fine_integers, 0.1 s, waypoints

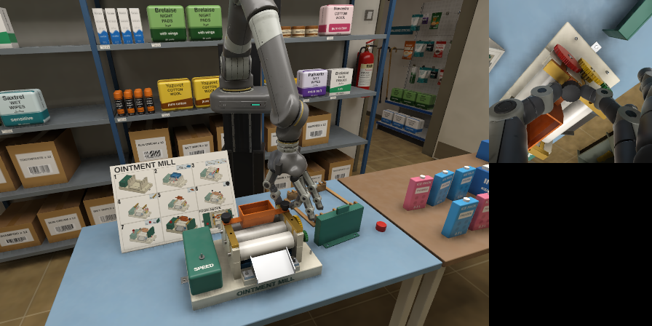R 532 216 194, 0 0 -100, 41 91 0, 23, tips 0 -23 175, 30 99 175, 0 23 178, -30 95 177. Base. Camera 1247 193 664, -89 -13 -43, -13 99 -3
53157,21554,19412,-6551,-30724,-14,2290,0,-2346,17528,3034,9877,17503,0,2274,17758,-3034,9469,17654,0,0,0

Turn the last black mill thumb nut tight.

53164,21571,19398,-9596,-29914,-11,725,0,-294,16697,3034,9868,17511,0,-763,16420,-3034,9460,17661,25,0,-6
